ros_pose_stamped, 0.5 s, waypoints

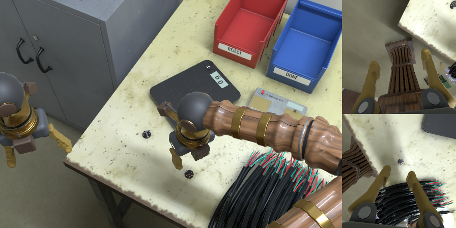R 361 -369 115, 6 1 -100, 20 -98 0, 40. L 426 -60 193, 0 0 -100, 0 -100 0, 100. Camera 15 -222 897, 51 -15 -85, -29 -96 0
right_pose: {position: {x: 0.3609, y: -0.3690, z: 0.1155}, orientation: {x: -0.995, y: -0.098, z: -0.028, w: 0.005}}
right_gripper: {position: 0.0403}
left_pose: {position: {x: 0.4261, y: -0.0605, z: 0.1931}, orientation: {x: -1.000, y: 0.000, z: 0.000, w: 0.000}}
left_gripper: {position: 0.1000}

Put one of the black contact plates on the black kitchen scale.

right_pose: {position: {x: 0.3686, y: -0.3748, z: 0.0497}, orientation: {x: -0.985, y: -0.166, z: -0.054, w: 0.007}}
left_pose: {position: {x: 0.4260, y: -0.0604, z: 0.1932}, orientation: {x: -1.000, y: 0.000, z: 0.000, w: 0.000}}
